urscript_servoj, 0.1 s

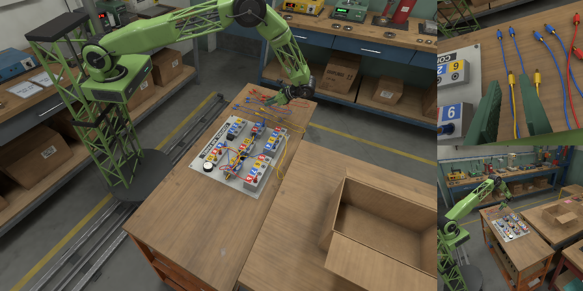R joints -5 69 75 18 82 15, 850 149 95, -72 23 -66, 32 95 -1, 26. Torso joints 816. Base. Camera 768 -945 883, -12 67 -73, 99 17 0
servoj([-0.0957, 1.2038, 1.3136, 0.3088, 1.4392, 0.2563])
rq_move(191)
set_torso([0.816])
set_base([0.000, 0.000, 0.0000])

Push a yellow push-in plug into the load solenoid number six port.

servoj([-0.0865, 1.2931, 1.2107, 0.3258, 1.5675, 0.2291])
set_base([0.000, 0.000, 0.0002])
